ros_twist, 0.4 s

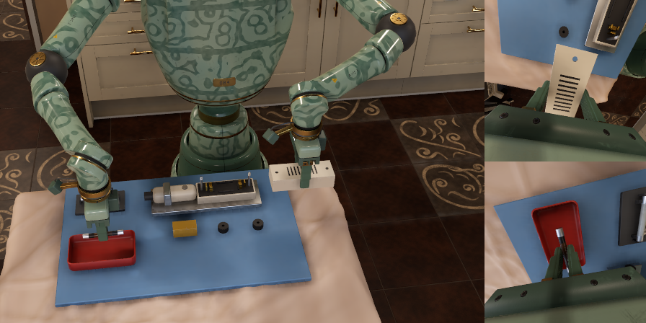R 552 -327 850, -1 -1 -100, -100 -1 1, 11. L 496 136 917, -1 -1 -100, -100 2 1, 56. Base. Camera 1635 -178 1949, -75 11 -65, 15 99 0

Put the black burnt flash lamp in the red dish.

right_twist: {linear: {x: 0.007, y: -0.015, z: -0.006}, angular: {x: 0.00, y: 0.00, z: 0.02}}
right_gripper: {position: 0.008}
left_twist: {linear: {x: 0.000, y: 0.000, z: 0.000}, angular: {x: 0.00, y: 0.00, z: 0.00}}
left_gripper: {position: 0.051}
cmd_vel: {linear: {x: 0.000, y: 0.000}, angular: {z: 0.000}}
